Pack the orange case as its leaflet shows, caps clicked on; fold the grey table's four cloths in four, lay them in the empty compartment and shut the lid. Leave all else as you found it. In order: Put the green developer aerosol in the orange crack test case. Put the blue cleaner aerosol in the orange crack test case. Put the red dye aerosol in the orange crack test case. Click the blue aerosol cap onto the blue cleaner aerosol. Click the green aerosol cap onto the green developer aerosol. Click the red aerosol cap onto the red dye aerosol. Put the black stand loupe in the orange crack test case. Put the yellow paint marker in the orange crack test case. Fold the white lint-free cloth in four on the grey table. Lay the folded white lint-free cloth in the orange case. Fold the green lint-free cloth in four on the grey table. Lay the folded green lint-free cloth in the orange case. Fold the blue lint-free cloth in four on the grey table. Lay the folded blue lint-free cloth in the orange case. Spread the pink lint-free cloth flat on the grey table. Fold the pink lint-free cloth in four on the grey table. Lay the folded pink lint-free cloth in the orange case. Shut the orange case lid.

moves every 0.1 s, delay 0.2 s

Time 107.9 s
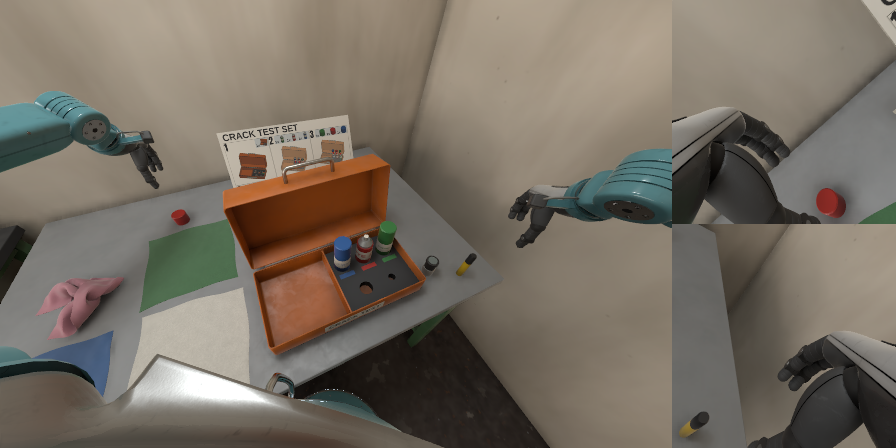C548 R597590328500600500536500593066t515506624i521587626m504588625e627528243 L374592376499600501541501409066t515494624i521413625m504412625e374534280 E514549

L482542513
L491543508
L497541505501500500500
L500538502
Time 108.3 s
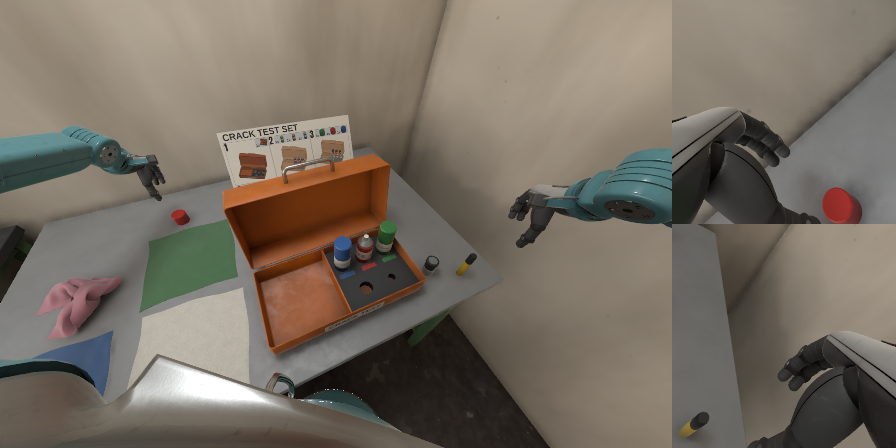C548 R597590328500600500536500593066t515506624i521587626m504588625e627528243 L364610382499600501541502409066t515494624i521413625m504412625e379537289 E514549

L501535501
L501529500
L500521500
L500511500
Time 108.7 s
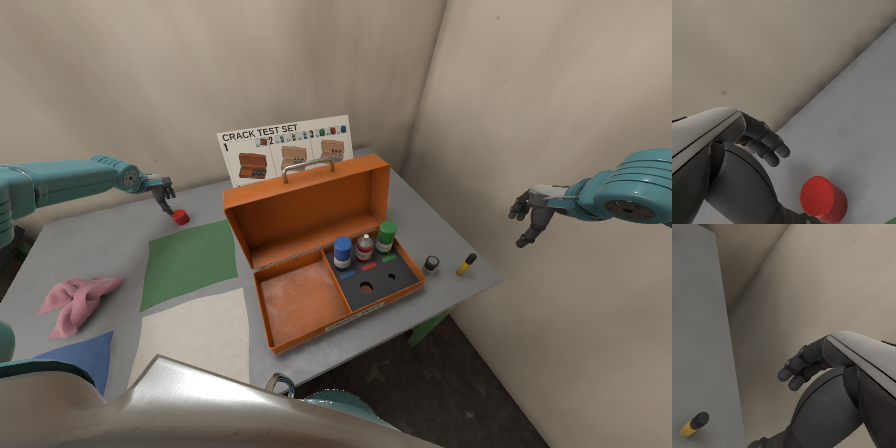C548 R597590328500600500536500593066t515506624i521587626m504588625e627528243 L363625382499600502541502409066t515494624i521413625m504412625e384545295 E514549

hold
hold
hold
L500503500
L500508500
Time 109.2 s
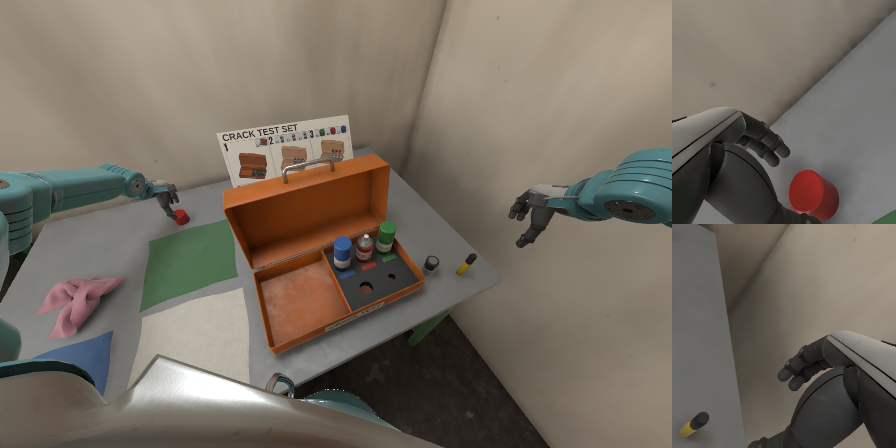C548 R597590328500600500536500593066t515506624i521587626m504588625e627528243 L363629382499600502541502409066t515494624i521413625m504412625e386548296 E514549

L500512501
L500514501
L500516500
L499516500
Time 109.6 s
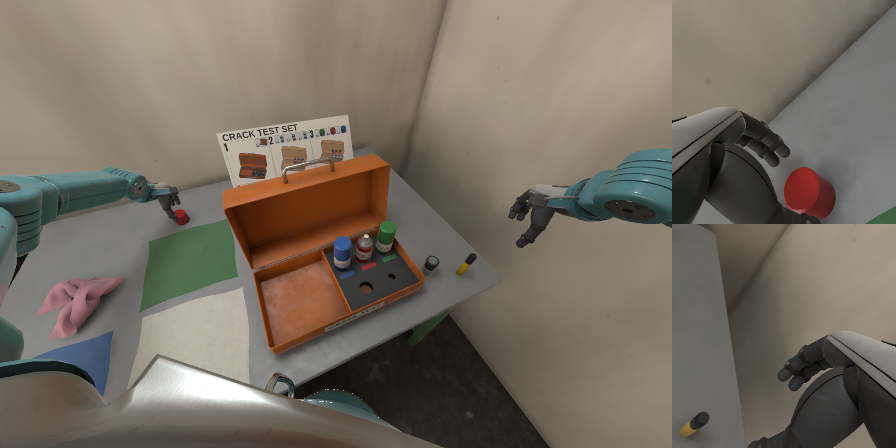C548 R597590328500600500536500593066t515506624i521587626m504588625e627528243 L363632382499600502541502409066t515494624i521413625m504412625e388550297 E514549

L500513500
L500510500
L500506500
hold
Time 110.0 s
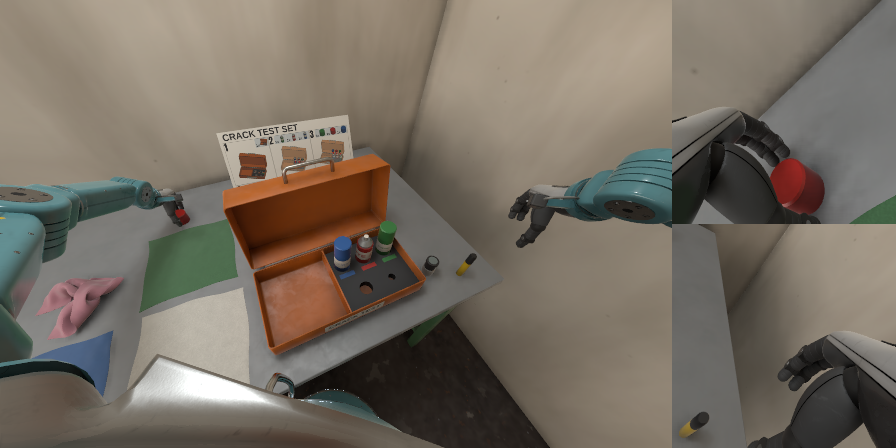C548 R597590328500600500536500593066t515506624i521587626m504588625e627528243 L363638382499600502541502409066t515494624i521413625m504412625e391555299 E514549

L500500500
hold
hold
Lt500493500i500505500m500505500
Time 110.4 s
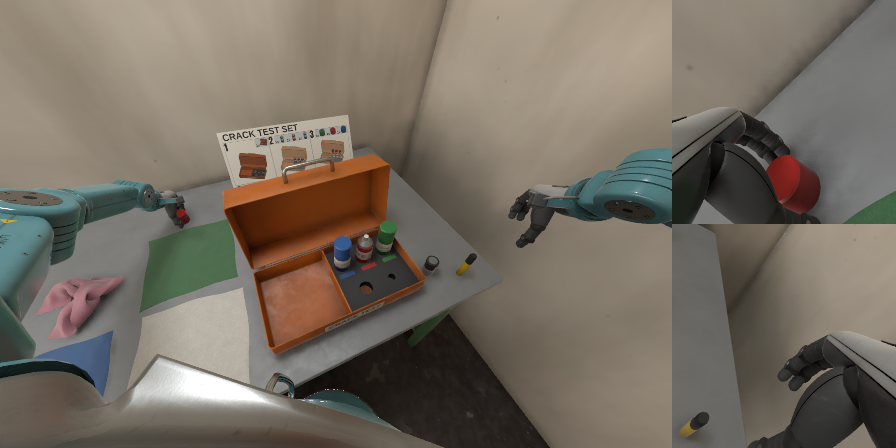C548 R597590328500600500536500593066t515506624i521587626m504588625e627528243 L363640382499600502541502409066t515494624i521413625m504412625e392557299 E514549

hold
Lm500505500
Lt500495500i500505500m500505500
Li500505500m500505500
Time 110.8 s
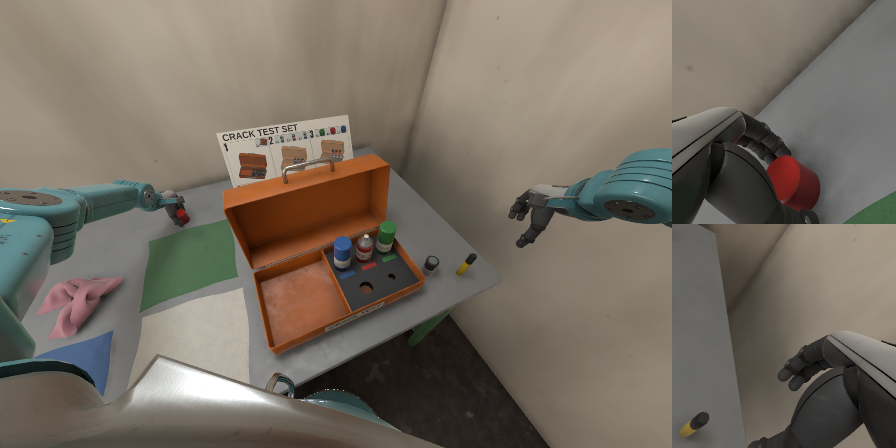C548 R597590328500600500536500593066t515506624i521587626m504588625e627528243 L363640382499600502541502409056t515488624i521417625m504417625e392557299 E514549

Lt500496500i500505500m500505500
Lt500496500i500505500m500505500
Li500505500m500505500
Lt500496500i500505500m500505500
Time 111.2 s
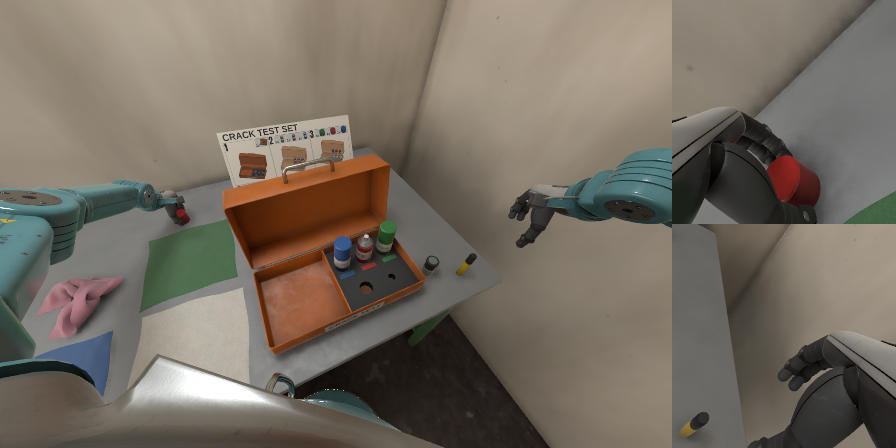C548 R597590328500600500536500593066t515506624i521587626m504588625e627528243 L363640382499600502541502409046t515484624i521422626m504422625e392557299 E514549

Li500505500m500505500
Lt500501500i500501500m500505500
Lt500494499i500504499m500502499
Lt501480496i499512497m500504498
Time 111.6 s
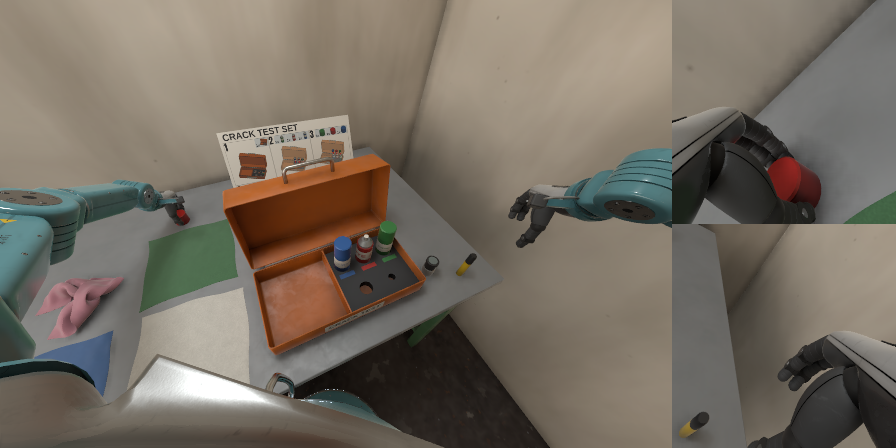C548 R597590328500600500536500593066t515506624i521587626m504588625e627528243 L363640382499600502541502409040t515482624i521427626m504428626e392557299 E514549

Lt502475494i499514496m500505497
Li499514497m500506498
Lt502476494i500516496m500508498
hold
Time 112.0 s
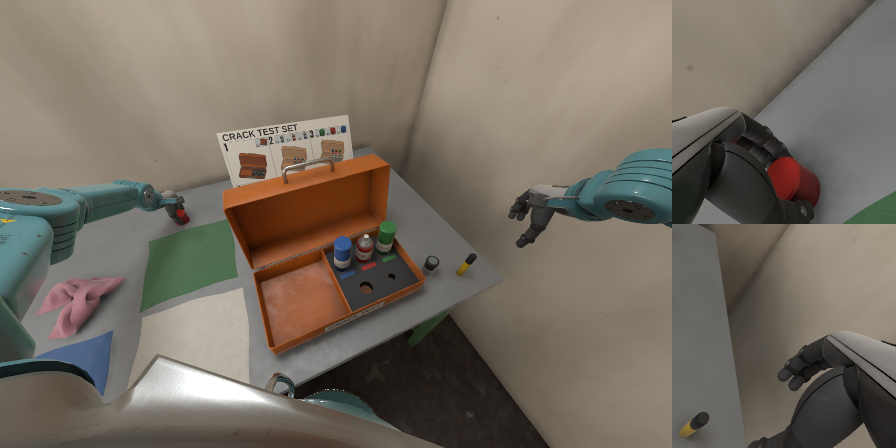C548 R597590328500600500536500593066t515506624i521587626m504588625e627528243 L363640382499600502541502409036t515480624i521428625m504428625e392557299 E514549

Li499517496m501509498
Lt502476494
L500498500
L500491500
L500483500
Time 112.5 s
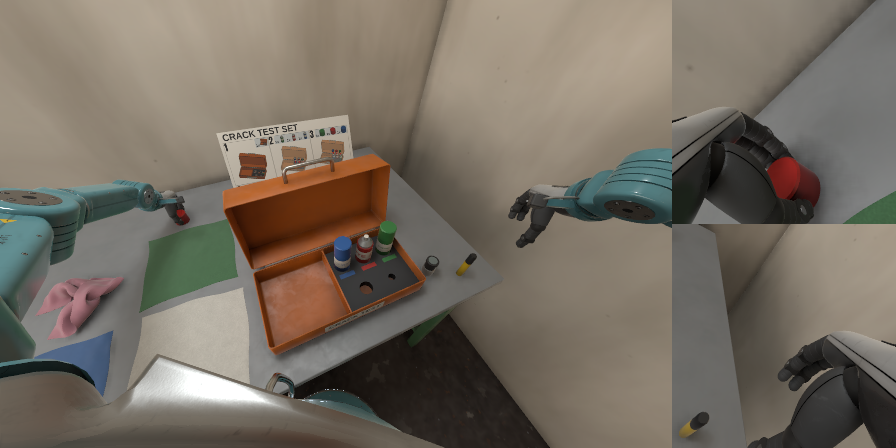C548 R597590328500600500536500593066t515506624i521587626m504588625e627528243 L363640382499600502541502409035t515479624i521429625m504429625e392557299 E514549

L500472500t502474493i500517495
L501464500
L502459498t502473492i499518495e482470487
L505457496500500500500m500509497
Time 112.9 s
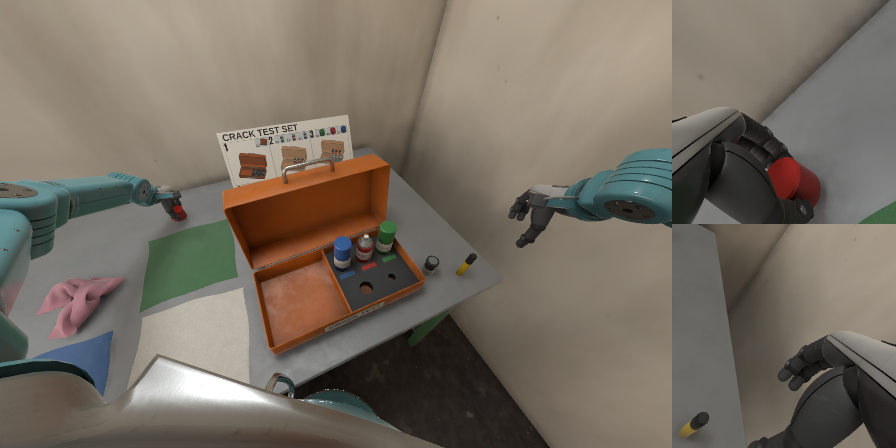C548 R597590328500600500536500593066t515506624i521587626m504588625e627528243 L363633382499600502541502409035t515479624i521429625m504429625e388551297 E514549

L511455493t502471492i499518495
L516453491t503469490i499520494m500510497
L521454487
L526455485499500499500
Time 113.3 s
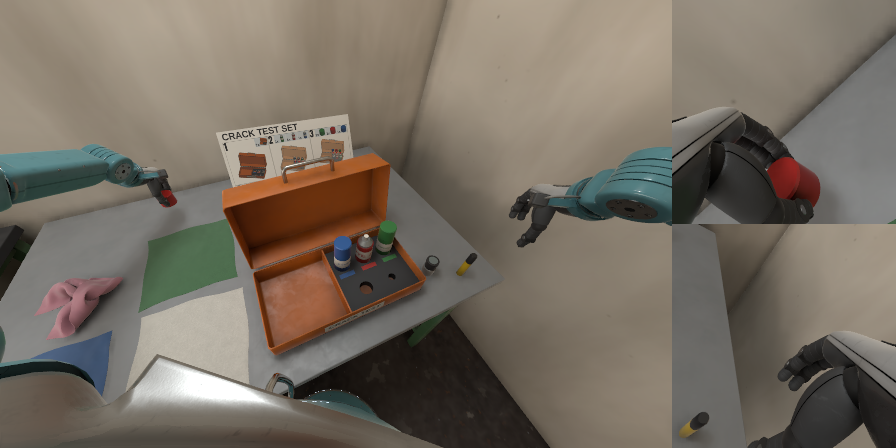C548 R597589328500600500536500593066t515506624i521587626m504588625e627528243 L366614381499600503541503409035t515479624i521429625m504429625e380539290 E514549

L528456484
L529456484
L529457483
L529457483498500499500
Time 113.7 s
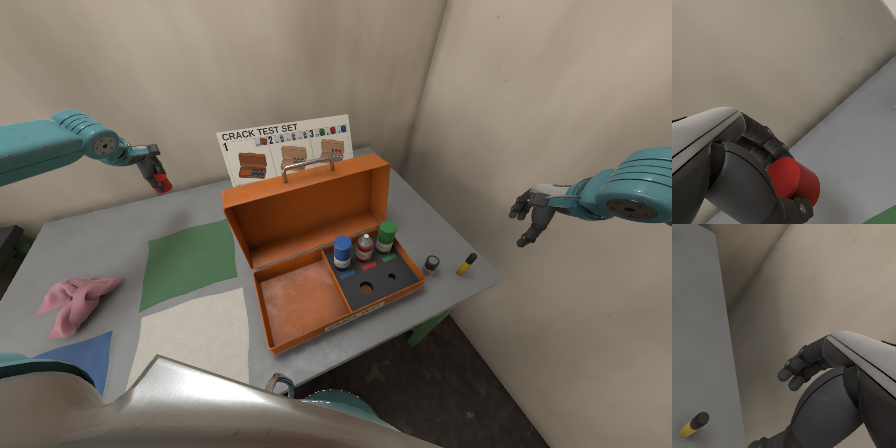C548 R597589328500600500536500593066t515506624i521587626m504588625e627528243 L376595375499600503541503409034t515478624i521429625m504429625e374535280 E514549

L529457484
L530457484
L533461482498501500500
L537466480
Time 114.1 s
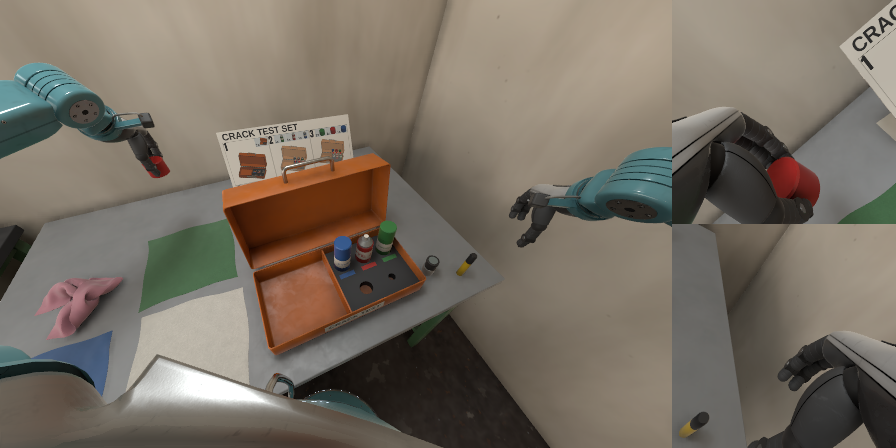C548 R597589328500600500536500593066t515506624i521587626m504588625e627528243 L388576368500600502541502409034t515478624i521429625m504429625e372534276 E514549

L542474477498499499500e505489506
L546483476498498499500e506488509
L548492475499498500500e507486510
L549500474499498500500e509487513
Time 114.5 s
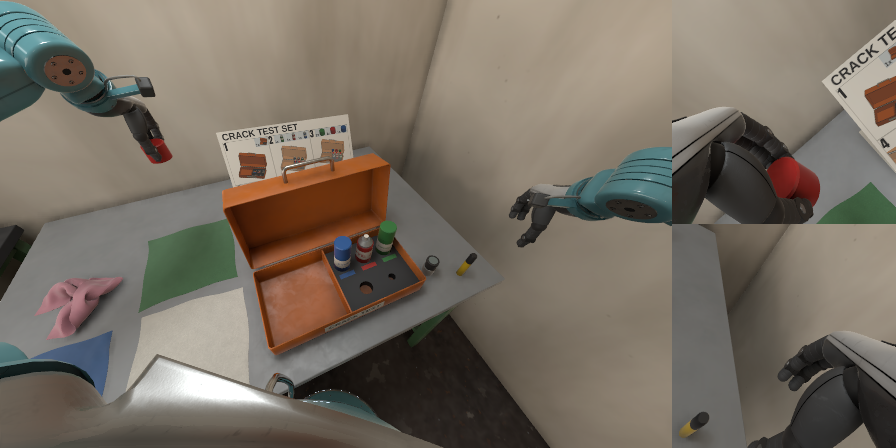C548 R597589328500600500536500593066t515506624i521587626m504588625e627528243 L403562359500600501542501409034t515478624i521429625m504429625e372530277 E514549

L550502474499497499500
L550503474498497499500
L549502474498497500500
L549503474499498500500
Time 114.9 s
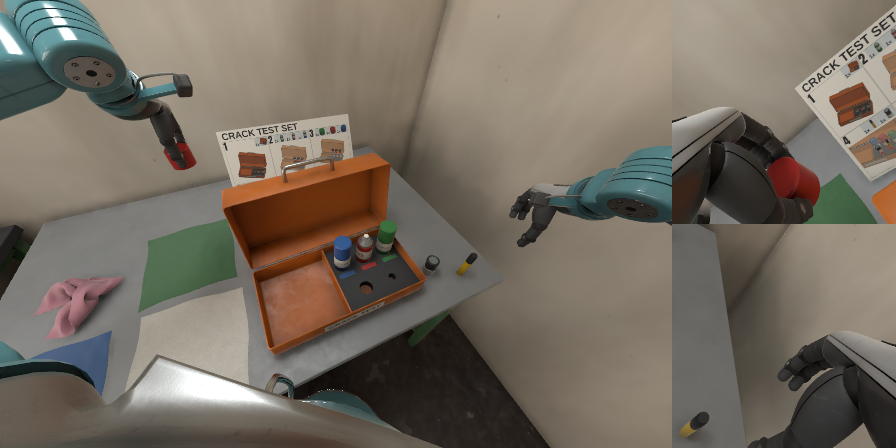C548 R597589328500600500536500593066t515506624i521587626m504588625e627528243 L423560349500600502545501411034t515478624i521429625m503429625e376525282 E514549

L549503474499498500500
L548502475499497499500e535478528
L549503476499497499500e540475527
L550505477499497500500e546469524
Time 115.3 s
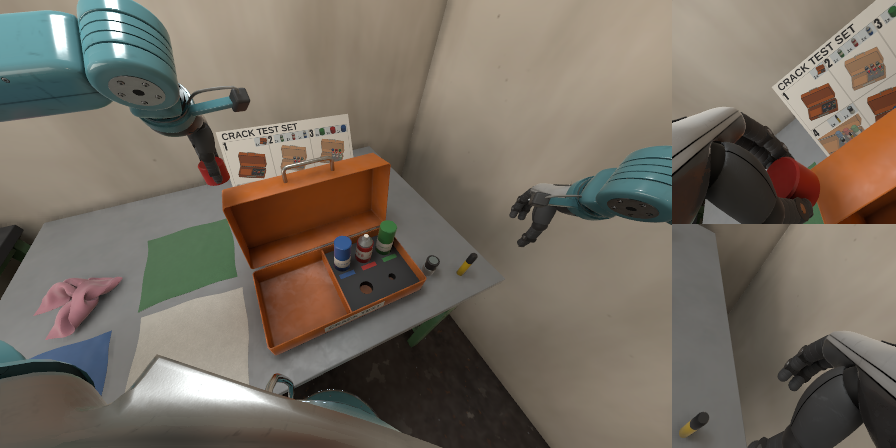C548 R597589328500600500536500593066t515506624i521587626m504588625e627528243 L443561337499600501549501413034t515478624i521429625m503429625e386517293 E514549

L551509482500498500500e553468521
L550513490500498500500e557474518
L549520498e556489519
L547525506e553502519
